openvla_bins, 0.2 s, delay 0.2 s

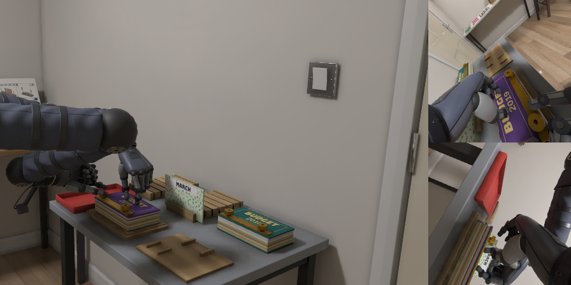R -311 129 1226, 91 34 22, -15 -22 96, 21, tips 15 22 125, 15 72 126, 6 44 75, -10 40 66, -21 39 60. L -224 151 1212, -4 98 21, -65 -18 73, 22, tips 15 -21 124, 15 -73 125, 6 -44 74, -10 -40 66, -21 -39 60. Base. Camera 482, 4 -98 -21

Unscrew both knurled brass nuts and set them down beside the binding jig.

128 128 128 128 128 128 22 128 130 128 128 126 128 128 128 128 128 128 128 128 128 128 128 128 128 128 128 128 71 128 128 128 128 128 128 128 128 128 128 128 128 128 128 128 128 128 128
